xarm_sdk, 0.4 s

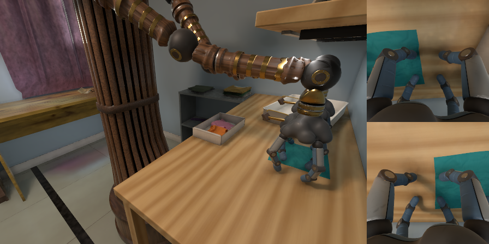R 789 17 821, -1 -2 -100, 71 70 -2, 82, tips 0 -51 179, 51 0 179, 0 51 179, -51 0 179. L 786 233 822, 0 3 -100, -70 71 2, 82, tips 0 51 179, 52 0 179, 0 -51 179, -51 0 179. Base. Camera 825 -540 1178, -62 68 -40, 75 66 -4
right.set_servo_cartesian([789.1, 17.4, 821.5, -178.7, 0.7, 134.8])
right.set_gripper_position(356)
right.move_thumb(0.0, -50.7, 178.7)
right.move_index(51.5, 0.0, 178.8)
right.move_middle(0.3, 50.8, 178.8)
right.move_ring(-51.0, -0.2, 179.1)
left.set_servo_cartesian([785.9, 232.6, 822.1, 179.0, 1.1, -135.6])
left.set_gripper_position(359)
left.move_thumb(0.0, 50.8, 179.2)
left.move_index(51.6, -0.2, 179.3)
left.move_middle(0.0, -51.3, 179.2)
left.move_ring(-50.6, -0.3, 179.1)
base.move(0.0, 0.0, 0.0)

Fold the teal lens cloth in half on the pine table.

right.set_servo_cartesian([789.3, 17.6, 816.9, -178.8, 0.7, 134.9])
right.set_gripper_position(358)
right.move_thumb(0.0, -50.8, 178.7)
right.move_index(51.4, 0.0, 178.9)
right.move_middle(0.5, 50.5, 178.6)
right.move_ring(-51.5, -0.2, 179.0)
left.set_servo_cartesian([785.8, 232.8, 817.4, 179.0, 1.1, -135.7])
left.set_gripper_position(358)
left.move_thumb(0.0, 50.7, 179.4)
left.move_index(50.5, -0.1, 179.2)
left.move_middle(0.1, -50.9, 179.1)
left.move_ring(-50.7, -0.3, 179.4)
base.move(0.1, -0.1, 0.0)
